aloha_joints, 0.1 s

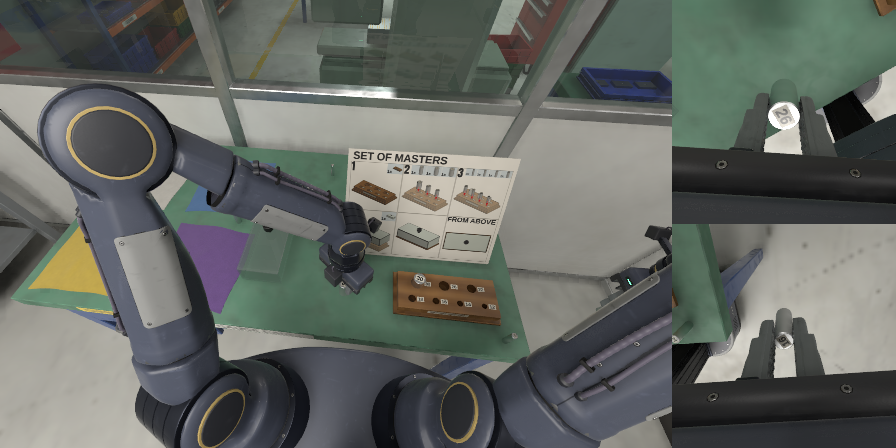R joints 14 21 -48 95 6 53 -61, 302 -557 1001, 0 0 -100, -1 -100 0, 15. L joints -19 36 24 121 -41 48 33, 312 9 975, 0 0 -100, -66 -75 0, 25. Torso joints 574. Base. Head 5 54. Camera 45 5 1578, 58 5 -81, 9 -100 0
[-0.338, 0.621, 0.426, 2.105, -0.707, 0.845, 0.578, 0.23, 0.247, 0.368, -0.840, 1.655, 0.113, 0.934, -1.060, 0.13, 0.574, 0.000, 0.000, 0.000, 0.086, 0.944]

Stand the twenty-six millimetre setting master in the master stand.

[-0.402, 0.698, 0.444, 1.998, -0.700, 0.900, 0.592, 0.13, 0.247, 0.368, -0.840, 1.655, 0.113, 0.935, -1.060, 0.06, 0.574, 0.000, 0.000, 0.000, 0.083, 0.943]
